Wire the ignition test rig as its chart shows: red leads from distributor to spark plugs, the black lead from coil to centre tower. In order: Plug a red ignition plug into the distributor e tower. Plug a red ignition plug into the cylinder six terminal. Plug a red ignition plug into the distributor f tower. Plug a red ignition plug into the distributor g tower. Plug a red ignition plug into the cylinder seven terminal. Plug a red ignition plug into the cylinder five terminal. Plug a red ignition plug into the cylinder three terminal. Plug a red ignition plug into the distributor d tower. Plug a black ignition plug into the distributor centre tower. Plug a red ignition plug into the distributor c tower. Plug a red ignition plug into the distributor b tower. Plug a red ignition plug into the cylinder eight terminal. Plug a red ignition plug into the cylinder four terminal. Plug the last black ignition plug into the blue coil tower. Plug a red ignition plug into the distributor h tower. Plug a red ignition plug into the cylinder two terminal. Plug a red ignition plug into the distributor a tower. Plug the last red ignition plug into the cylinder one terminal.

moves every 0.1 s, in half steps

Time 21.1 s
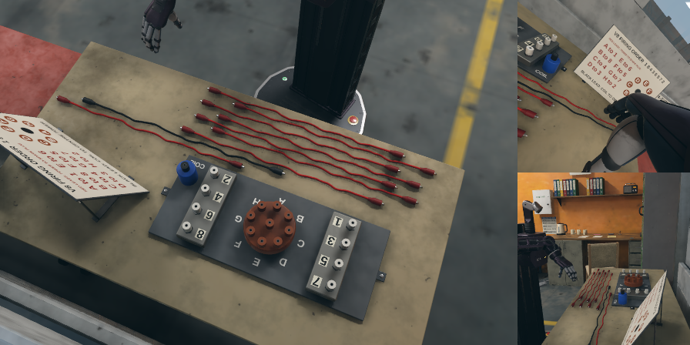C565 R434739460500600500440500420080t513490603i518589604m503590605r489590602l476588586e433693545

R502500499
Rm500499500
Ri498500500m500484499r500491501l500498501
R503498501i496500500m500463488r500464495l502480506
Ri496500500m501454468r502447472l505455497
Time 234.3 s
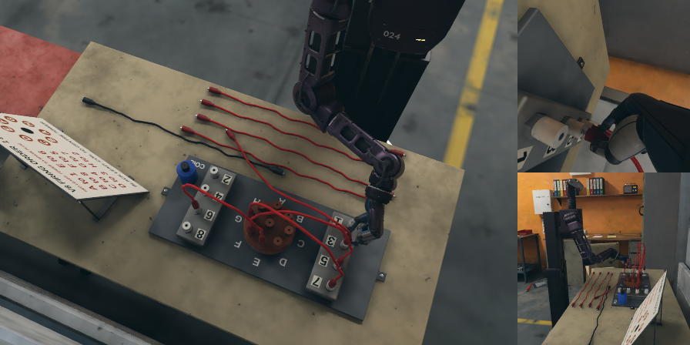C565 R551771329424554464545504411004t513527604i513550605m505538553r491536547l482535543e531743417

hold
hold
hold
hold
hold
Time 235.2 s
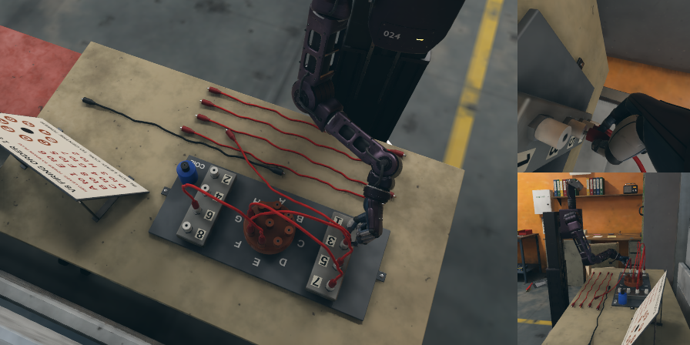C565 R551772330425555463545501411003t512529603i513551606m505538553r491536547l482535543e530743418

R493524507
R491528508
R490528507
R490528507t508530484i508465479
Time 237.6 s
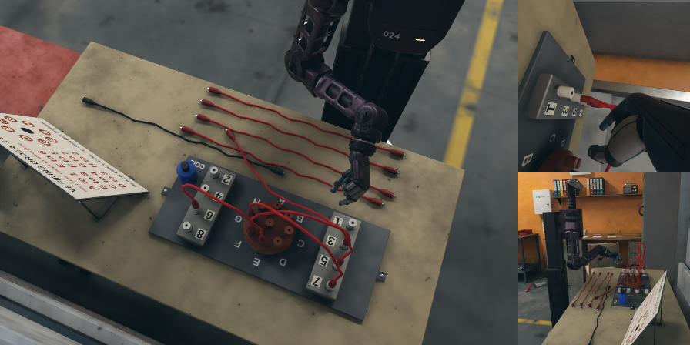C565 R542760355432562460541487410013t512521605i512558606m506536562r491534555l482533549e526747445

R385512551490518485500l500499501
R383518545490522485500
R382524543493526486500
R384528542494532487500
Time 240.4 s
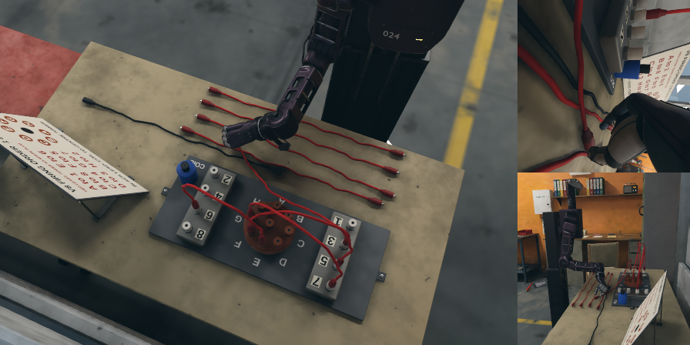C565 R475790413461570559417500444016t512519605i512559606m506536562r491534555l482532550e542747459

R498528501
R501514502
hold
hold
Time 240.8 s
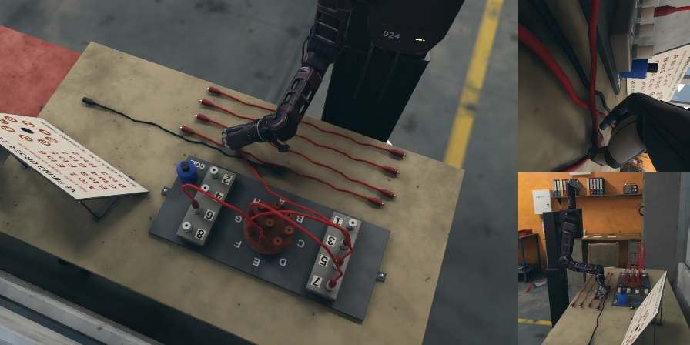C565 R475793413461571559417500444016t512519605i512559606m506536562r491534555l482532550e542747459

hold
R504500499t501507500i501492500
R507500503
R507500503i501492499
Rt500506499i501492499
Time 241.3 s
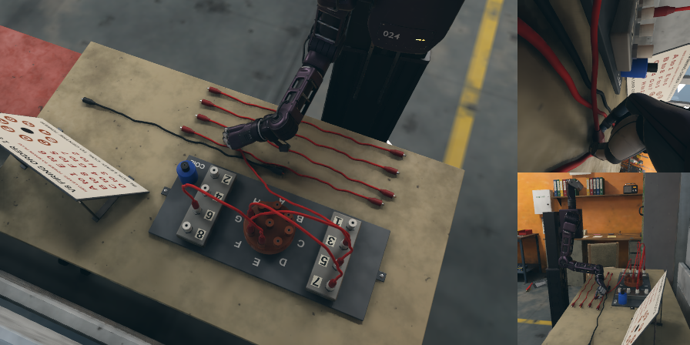C565 R475793414461571559417500444007t513525605i513552606m506536562r491534555l482532550e542747460

Ri501493498
Rt501515495i502484494m500500498r500500498l501501498
R502492499t503524490i504476488m500500497
R501482497t503527488i505475487r500500498l501500498
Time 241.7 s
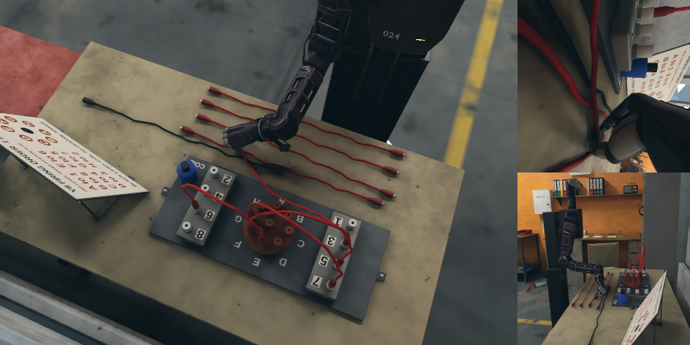C565 R476793414461571559417500444004t513526605i513550605m506536561r491534554l482533549e542747460

R497464492497500499500i505474487m500500497r500500498l500500498
R492448484492500498500r500500498
R486434464477500494500m500500497r500500498l500500498
R483430442460500491500r500500498e478504486
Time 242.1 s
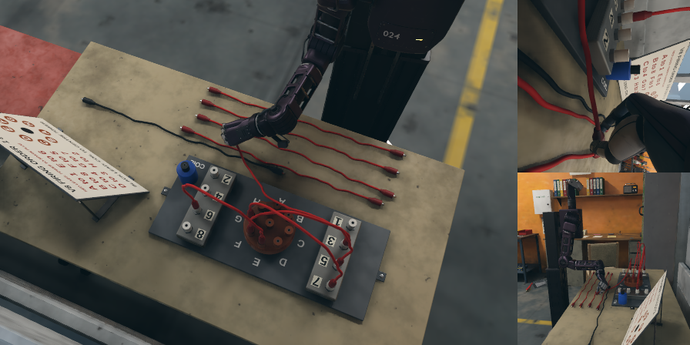C565 R474783410462576553417498444004t513527604i514550606m506536557r492534551l482533547e542747459

R490440420441500487500m500500497r500500498l500501498
R502456405426502482500
R519462403423504482500r500501498l500501498
R534462410427506481500m500501499e502502492
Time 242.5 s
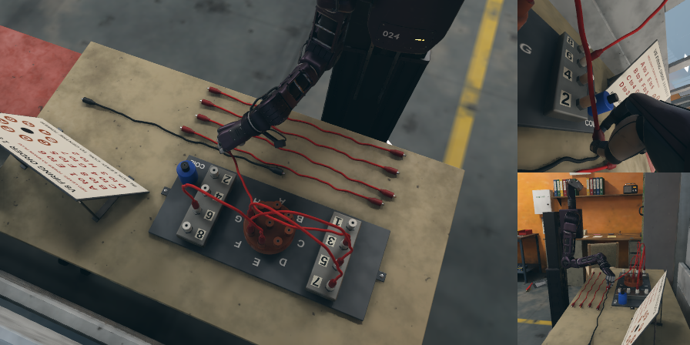C565 R474774391473595513415483450003t513527604i514550606m506536554r492534549l482534544e541748454

R543460413432508481500e483498507
R550458413435508478500m500501499r500501499l500501499e474498508
R557456409436512476500e477500498
R561458408439514473500e476502489
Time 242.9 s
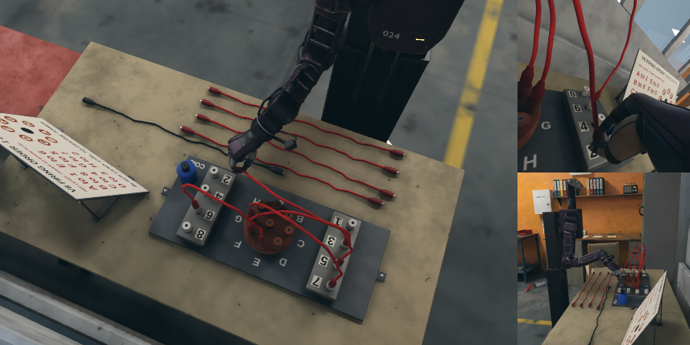C565 R484765373487595470409477466004t513527604i514550606m506538553r492535548l482535543e537748454

R568460407444516470500e477502477
R569466408449518471500e479502466
R567478402456518470500e477502448
R560492400466518470500e489502433
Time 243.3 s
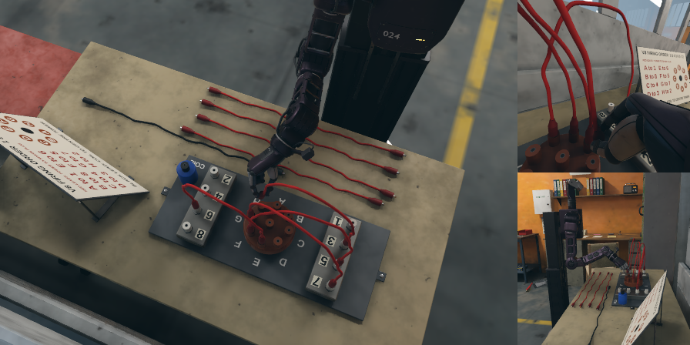C565 R499758352500579439402488484004t512527604i514550606m506538553r492536548l482535543e534748447

R545502402477514477500e490498425
R533506408486508486500e490494425
R519506425492504491500e494492437
R511504445
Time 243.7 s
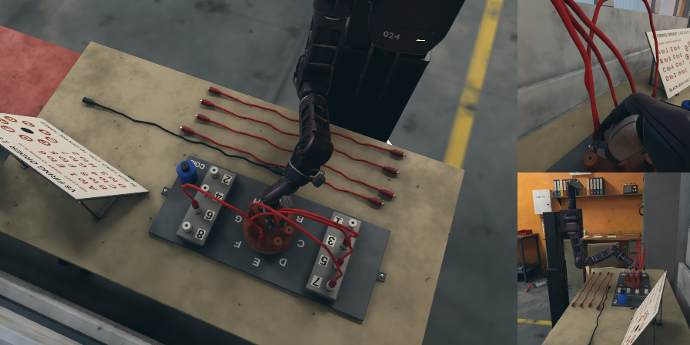C565 R506758335504572430400498492004t512527604i514550606m506538553r492536548l482535543e532747432

R507502471
R505500489499500498500
hold
R501498502
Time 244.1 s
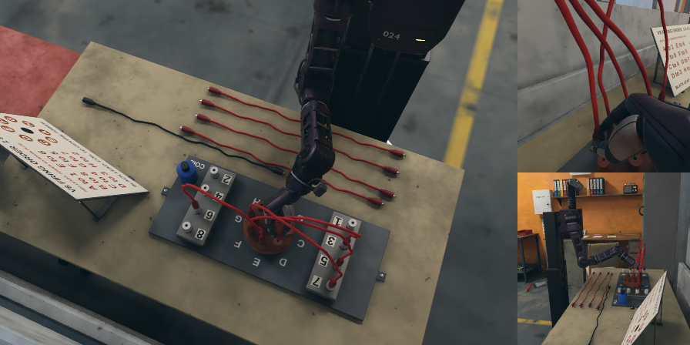C565 R507759330506571429400500493004t512527604i514550606m506538553r492536548l482535543e533747428

hold
hold
hold
hold
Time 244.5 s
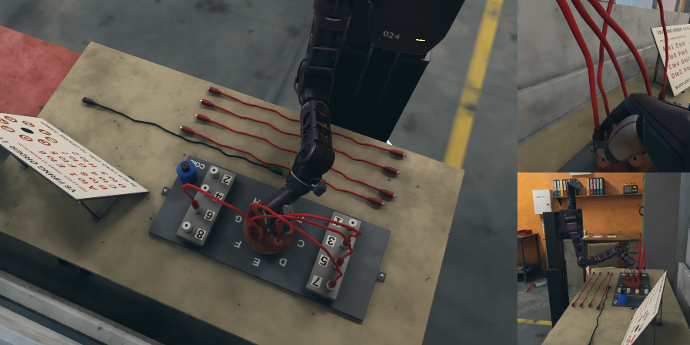C565 R507759330506571429400501493004t512527604i514550606m506538553r492536548l482535543e533747428

R503506501502500503500e494500502
R501514502502500506500t504526489r500501499e486500504
R500520500502500506500e484500506
R501524502e484500506
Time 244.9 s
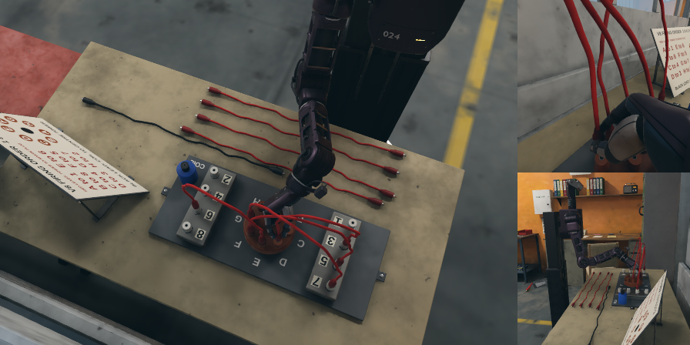C565 R506762330503572430400497493004t513527604i514550606m506538553r492536547l482535543e531747429

R503522501502500503500e483498504
R503520501e483498504
R502516499e482498502
R503514501e485498503
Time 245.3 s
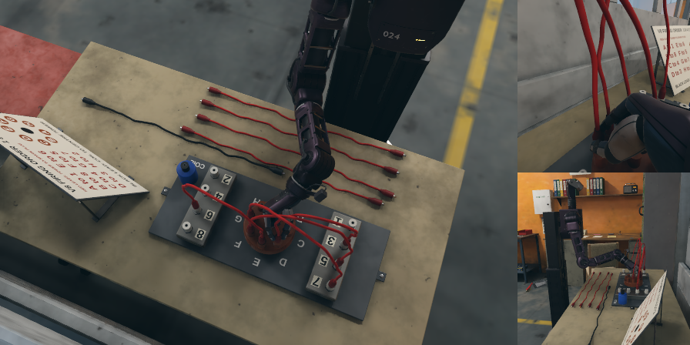C565 R507766330503572431400496493004t513527604i514550606m506538553r492536547l482535543e528746430

Re491498501
hold
R502502499
hold
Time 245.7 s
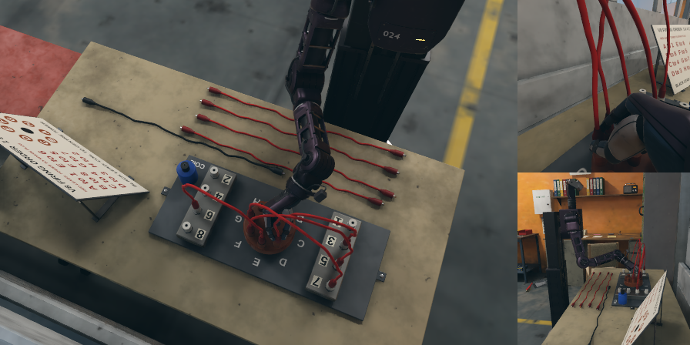C565 R507767330503572431400496492004t514527604i514550606m506538553r492536547l482535543e527746430

hold
hold
R502504499498500501500t504532484i507468481e494500502
R503510501498500504500t504534482i507466479e488498503
R504516499e487498502
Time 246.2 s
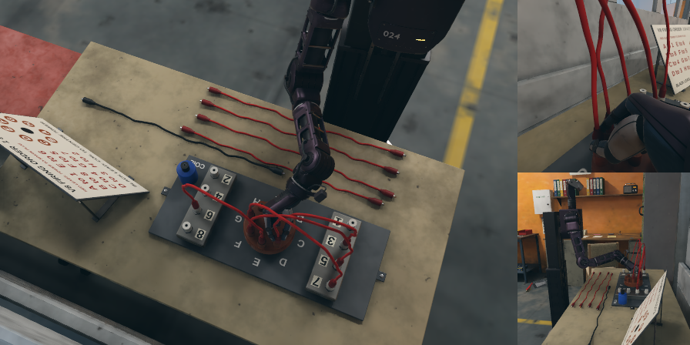C565 R507767330502571430400495493004t514527604i513549605m506538553r492536547l482535543e525746430

R504520499e488498501
R504524499e488498501
R507526500e488498501
R507528500e487498499
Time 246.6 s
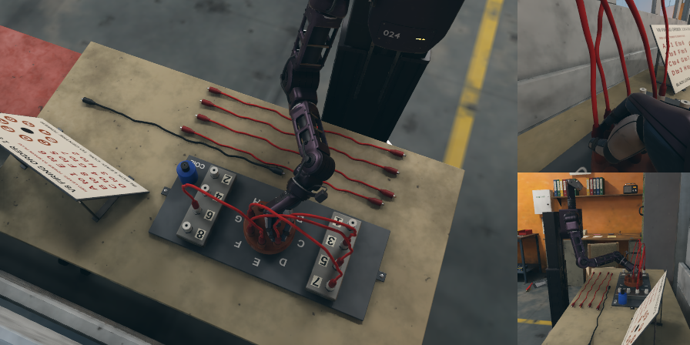C565 R507769331501571429400494493003t517528604i513550606m506538553r492536547l482535543e523745430

R506522498t500532483e489498498
Re493498497
R505520497t501532483
R505520497
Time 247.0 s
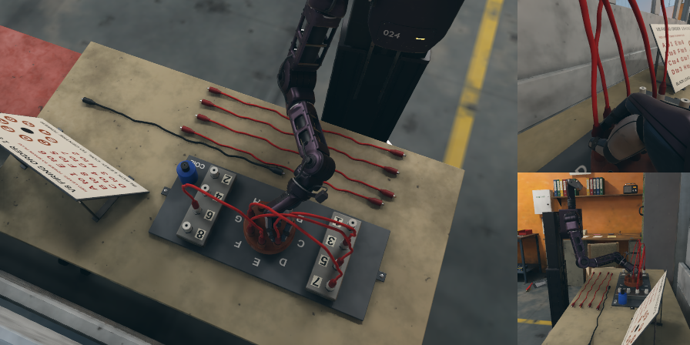C565 R507770331501570429400494493003t517528604i514551606m506538553r492536547l482535543e521745430

hold
hold
R503508498t500517493i503480492
R503498498t499500500i500499500
R503498498t500498500i500502500
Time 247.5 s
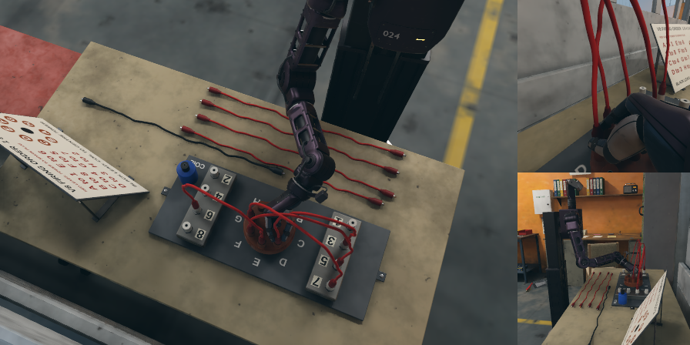C565 R507770331501571430400494493004t517528604i514552606m506538553r492536547l482535543e521745430

R502498499t500496500i499503500
R503496505t499494500i499506499m500500502r500500501l500500501
R502490513t497494501m500500503r500500503l501498504
R502486525t497497500i500503499m500499503r500499503l500499503
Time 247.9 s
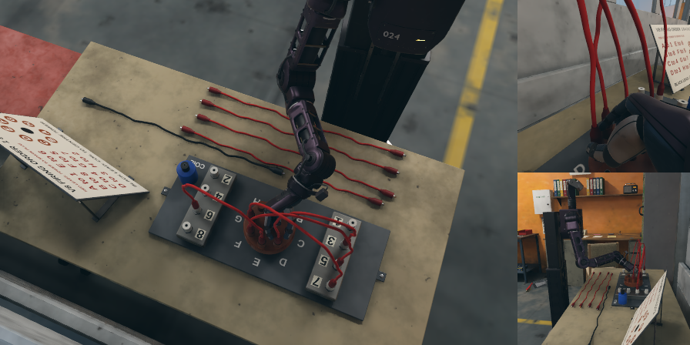C565 R507768332502571430400495492014t515521604i513558605m506538555r492536549l482534545e521745431

R501482533t497500501i500500499m500499506r500498505l500498504
R499480542500498500500i500499500m500499506r500498504l500499503
R497478550500492500500t499500500r500500503l501499503e471496551
R495478561500484500500r500500502e455488569
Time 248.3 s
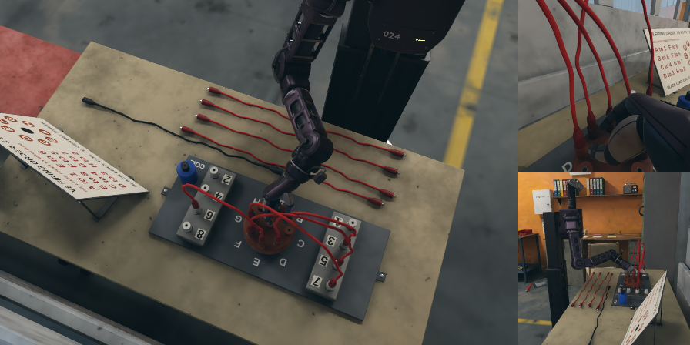C565 R507765340503571430401495490013t513521605i513558605m506536561r492534553l482533549e518745439

R493480569501478502500e444478581
R493490565501470502500m499500501l500500501
R493500558503464501500r500499501
R494510552503460501500
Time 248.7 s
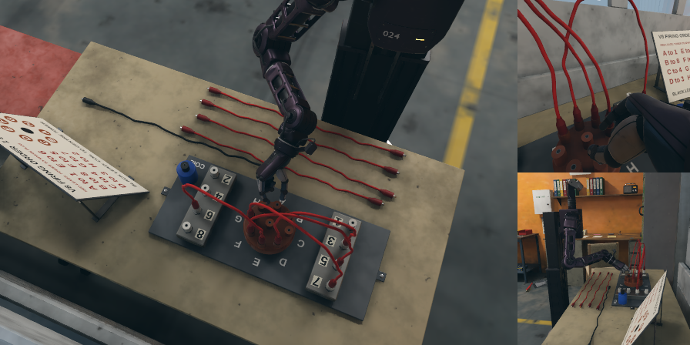C565 R505763355519572434406494468013t513521604i513558605m505536562r492534555l482533550e505739455

R494516552503458501500
R494520552503456501500
R492522553506456501500
R490526553506456501500e427416532
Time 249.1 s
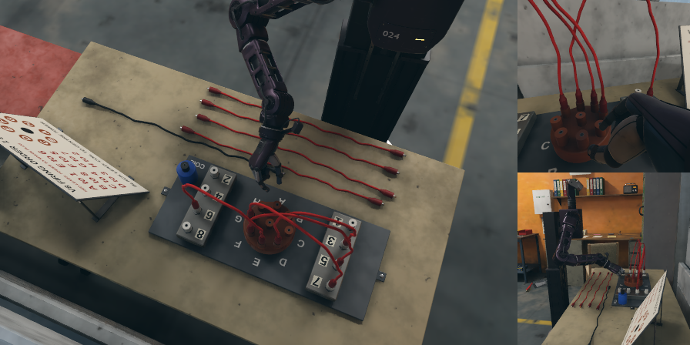C565 R504767366537574444420495440013t513521604i513558605m505536562r492534555l482533550e490725467

R488528554506456501500
R488530554507456503500
R486530555507458503500
R482532555507460503500
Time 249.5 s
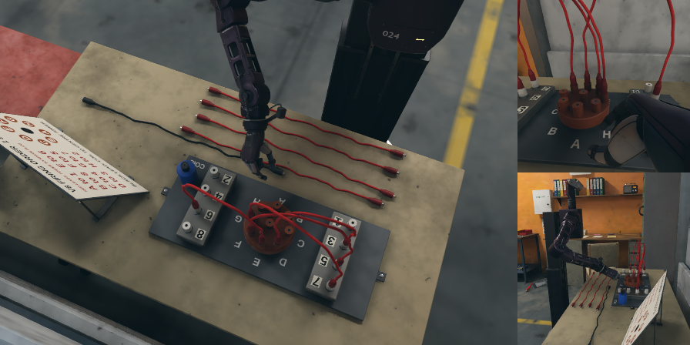C565 R501773378550577460441497419013t513521604i513558605m505536562r492534555l482533550e479710470

R479534555506464501500
R480532552506470501500
R483530547506476501500
R488524537504484502500
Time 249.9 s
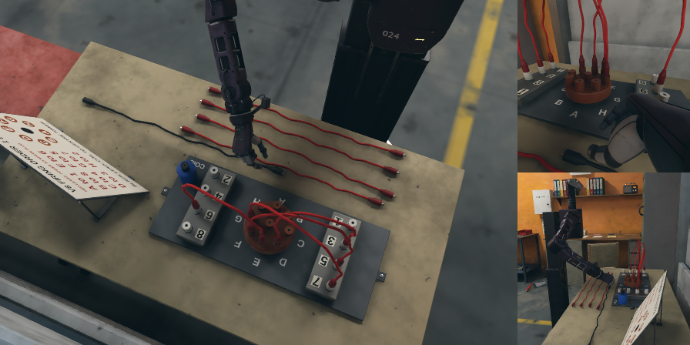C565 R497779387556578473457499410013t513521604i513558605m505536562r492534555l482533550e474703470

R494518528503490501500
hold
R501502504
hold
hold
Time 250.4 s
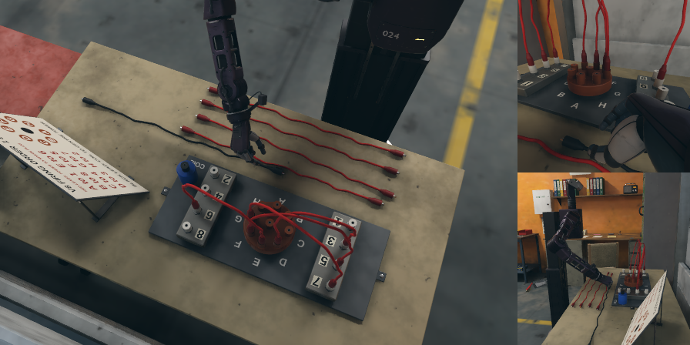C565 R496781391557579476461500408013t513521604i513558605m505536562r492534555l482533550e474702471

hold
R517508489501500502500t500503500i500497500
R531516482t500512497i501488497m500500498r500500499l500500499
R542528477t500505499i500495499m500501500r499500500l501500500
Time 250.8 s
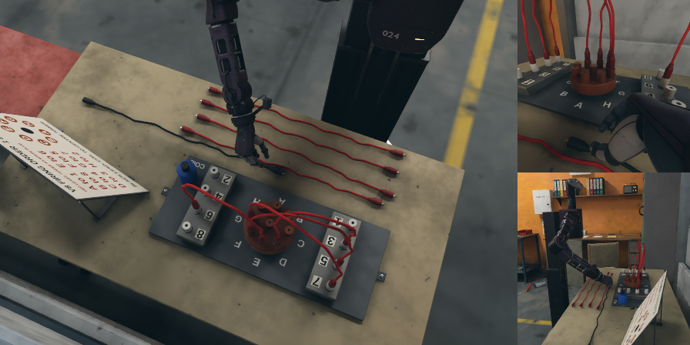C565 R500784389556579476461500408003t513528603i513550604m505536561r492534555l482533550e475704470

R542536477501500502500t500498501i500502501l501500500
R532536479m500500501r500500501
R521532481
R512526485
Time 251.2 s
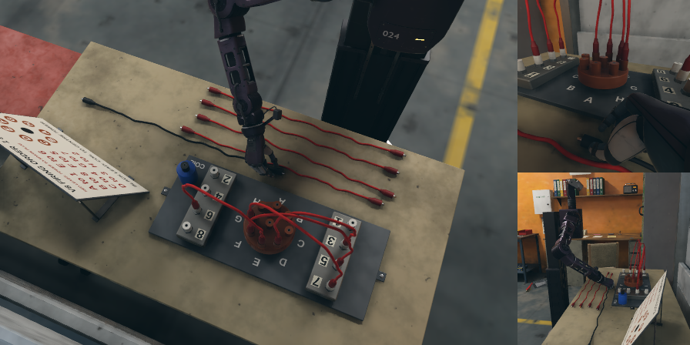C565 R506791385556580476461500408009t513523605i513555606m505536562r492533556l483533550e478712466

R505518489
R501510494
hold
hold
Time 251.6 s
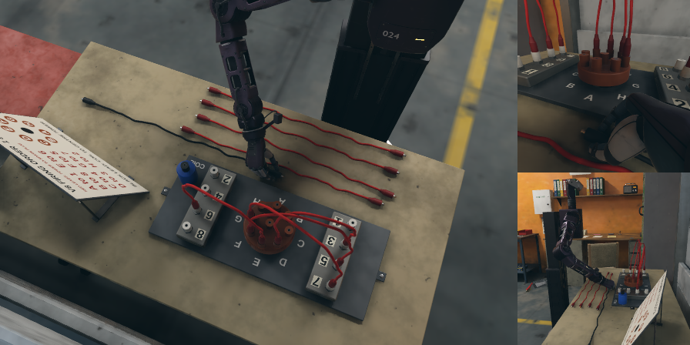C565 R506793384556580476461500408010t513523605i513555606m505536562r492533556l483533550e479715464

hold
Rt500506500i500494500
hold
Rt499506500i500493500
Rt500506498i501493498
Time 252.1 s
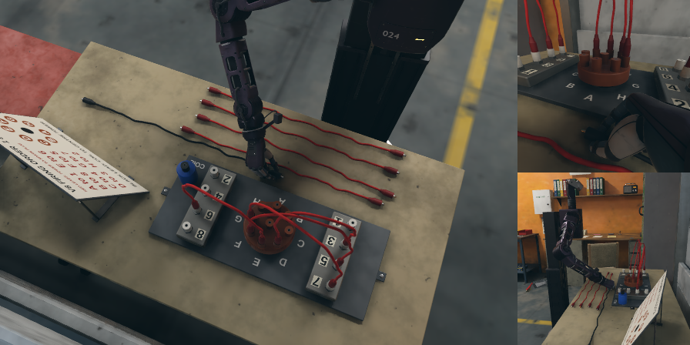C565 R506793384556580476461500408006t513526605i513552607m505536562r492533556l483533550e479714465

Rt501516494i503483493m500500498r500500498l500500498
Rt503525489i505475488m500500497
R502496499t503527488i505474487r500500497l500500498
R502488499t503528488i505474487m500500497l501500498
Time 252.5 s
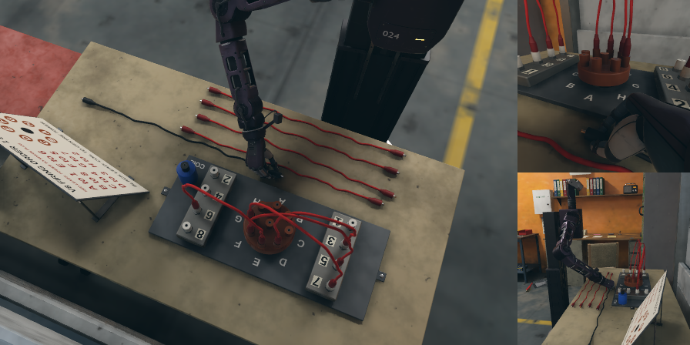C565 R506792384556580476461500408004t513527604i513550606m505537560r492533553l482533548e479714465

R502474496501498504500r500500498
R503458493501494512500m500500497r500500498l500500498
R504444485499490520500r500500498l500500498
R504438478497486528500
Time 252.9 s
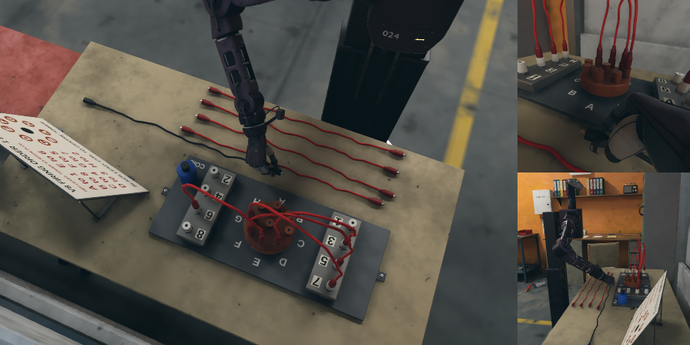C565 R506785383550584478465497407004t512527605i513550606m505537557r492533551l482533546e475708464

R503440469497482536500m500500498r500500498l500501498
R503446464497478543500
R503452462498476544500
R504458463497476545500m500501498r500501499l500501499
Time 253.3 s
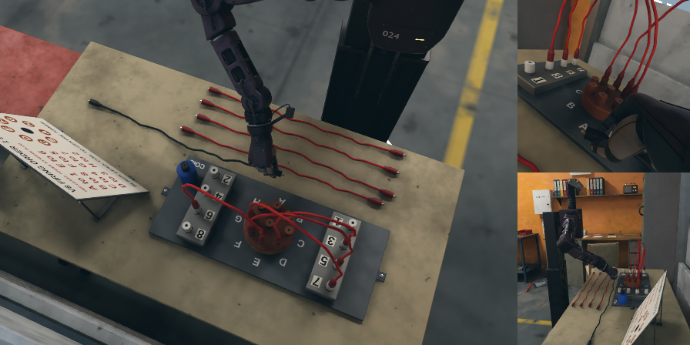C565 R506774376528594482480487403004t513527605i513550606m505537555r492533549l482534544e469701457

R504464463497476545500
R504468463497476545500
R506472462497476545500e498508465
R506474462495478547500m500500499r499501499l500501499e500510464
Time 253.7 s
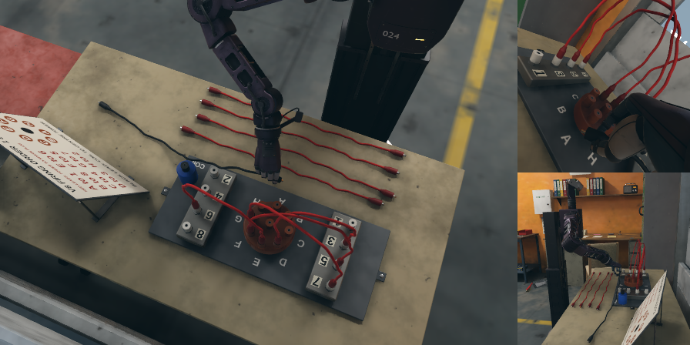C565 R505768369500598481502481402004t513527605i513550606m505538553r492534548l482534543e468701450

R504476463494478545500e503514469
R504476463494476545500
R506480465495476547500
R506480465495478547500t504527488r500501499
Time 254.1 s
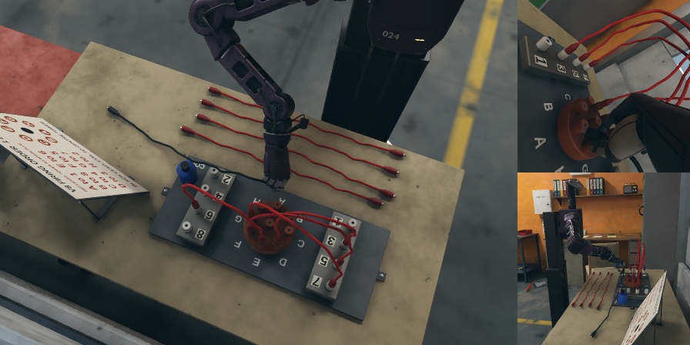C565 R505763363476594476521481404004t513527605i513550606m505538552r491535547l482535542e470704443

R503482464494478545500
R502482463494478545500
R501482461492478546500
R499482460492476546500
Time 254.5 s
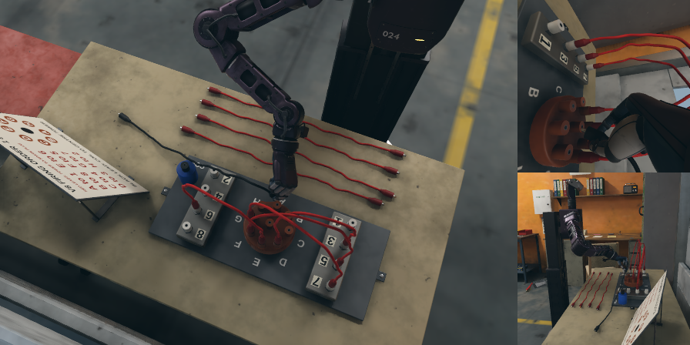C565 R504759354450579464544488411004t514527605i513550606m505538552r491536547l482535542e472708437

R497484459495478542500
R497484459496482537500
R499484460496486529500
R499486462496488522500
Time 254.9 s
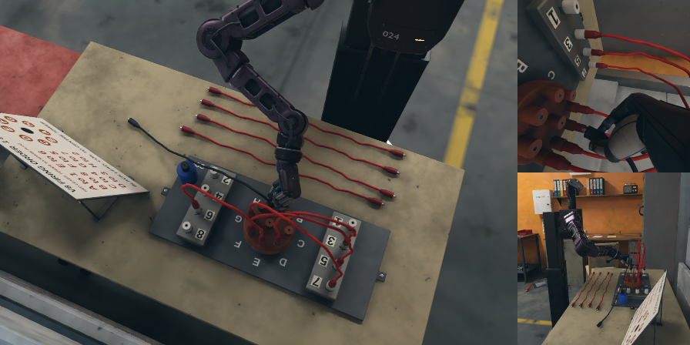C565 R503755345437562454557497418004t515527605i513550606m505538552r491536547l482535542e474710432

R499490474497492514500
R501494487
hold
hold
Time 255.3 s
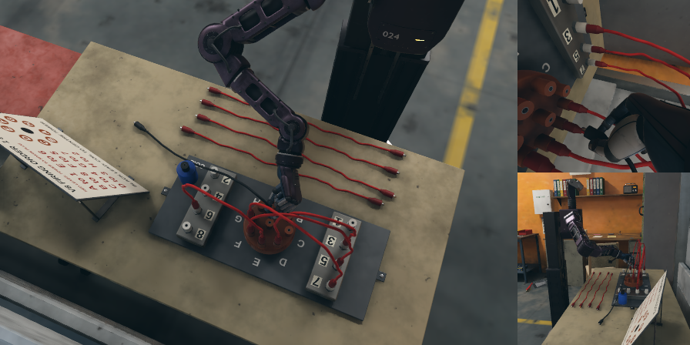C565 R503754341435557451560500420004t515527605i513550606m505538552r491536547l482535542e474711430

Rt500527488
hold
hold
hold
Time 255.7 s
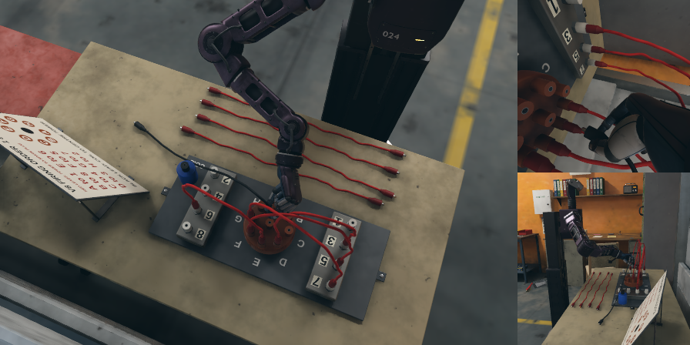C565 R503754341435558451560500420004t515527605i513550606m505538552r491536547l482535542e474711430

hold
hold
hold
hold
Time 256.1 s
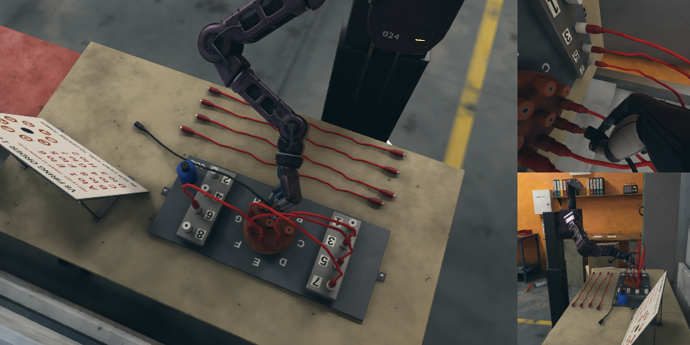C565 R503754342435558451560500420004t514527605i513550606m505538552r491536547l482535542e474711430

hold
hold
hold
hold
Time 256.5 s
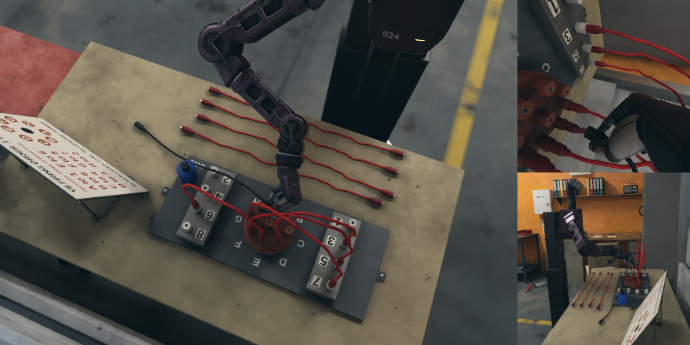C565 R503754342435558451560500420004t514527605i513550606m505538552r491536547l482535542e474711430

hold
hold
Rt499527488
hold
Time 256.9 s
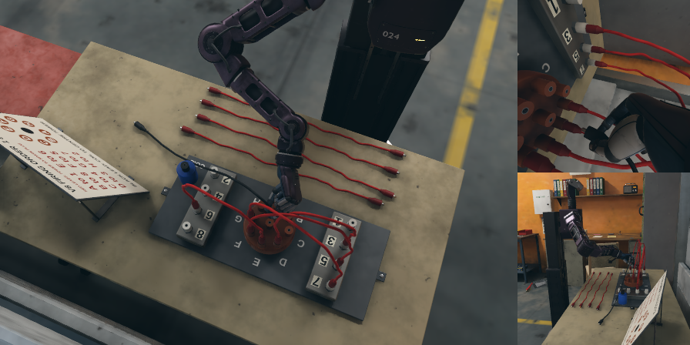C565 R503754342435558451560500420004t514527605i513550606m505538552r491536547l482535542e474711430

hold
hold
hold
Rt504527488i505473486
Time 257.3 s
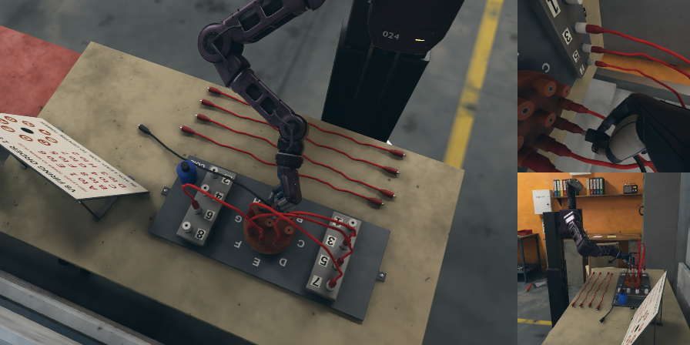C565 R503754342435558451560500420004t510528604i513550606m505538552r491536547l482535542e474711430

hold
hold
hold
Rt506527488
